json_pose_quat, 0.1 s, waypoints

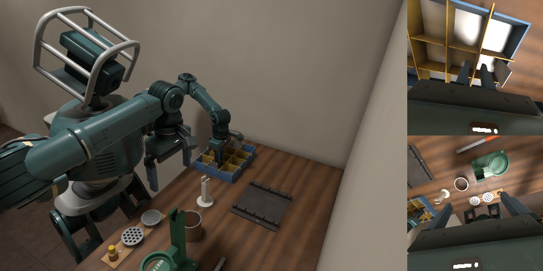R 352 -18 308, 0 0 -100, 0 -100 0, 110. L 220 408 45, 0 0 -100, 9 -100 0, 25. Base. Camera 739 -400 741, -51 69 -51, 80 60 1
{"right": {"position": [0.352, -0.018, 0.308], "rotation": [0.000, -1.000, 0.000, 0.000], "gripper": 0.110}, "left": {"position": [0.220, 0.408, 0.045], "rotation": [0.001, 0.999, 0.045, -0.001], "gripper": 0.025}, "base": [0.000, 0.000, 0.000]}

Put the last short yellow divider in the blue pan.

{"right": {"position": [0.352, -0.019, 0.306]}, "left": {"position": [0.220, 0.408, 0.069], "rotation": [0.003, 0.999, 0.045, -0.002]}}
